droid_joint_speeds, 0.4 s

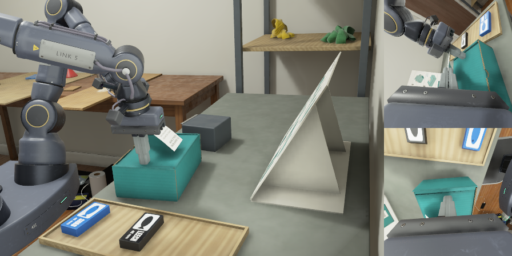R joints -38 34 -22 83 1 68 109, 487 -47 892, 0 14 -99, -100 1 0, 0. L joints 17 9 23 127 99 32 147, 459 49 962, 59 -76 -27, -41 0 -91, 0. Torso joints 358. Base. Camera 820 -833 1237, -25 92 -31, 97 24 -6

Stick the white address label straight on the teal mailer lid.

[0.00, 0.00, 0.00, 0.00, 0.00, 0.00, 0.00, 0.99, 0.00, 0.03, 0.00, 0.03, 0.08, 0.00, -0.10, 1.00, 0.000, 0.000, 0.000, 0.000]
